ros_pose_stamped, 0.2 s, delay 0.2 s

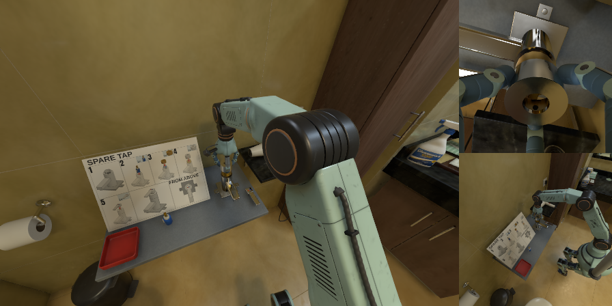R 548 65 159, -1 0 -100, 99 -14 -1, 46, tips 0 -30 146, 27 16 146, -28 16 146. Camera 63 187 632, 75 -21 -63, -27 -96 0
pose: {position: {x: 0.5478, y: 0.0648, z: 0.1586}, orientation: {x: -0.756, y: -0.655, z: 0.003, w: 0.003}}
gripper: {position: 0.0464}
thumb: {thumb_x: 0.0000, thumb_y: -0.0303, thumb_z: 0.1456}
index: {index_x: 0.0274, index_y: 0.0157, index_z: 0.1456}
middle: {middle_x: -0.0276, middle_y: 0.0157, middle_z: 0.1458}

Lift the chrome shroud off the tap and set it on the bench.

pose: {position: {x: 0.5135, y: 0.1019, z: 0.1945}, orientation: {x: -0.862, y: -0.508, z: 0.001, w: 0.003}}
gripper: {position: 0.0314}
thumb: {thumb_x: 0.0000, thumb_y: -0.0084, thumb_z: 0.1366}
index: {index_x: -0.0006, index_y: -0.0005, index_z: 0.1316}
middle: {middle_x: 0.0005, middle_y: -0.0003, middle_z: 0.1318}
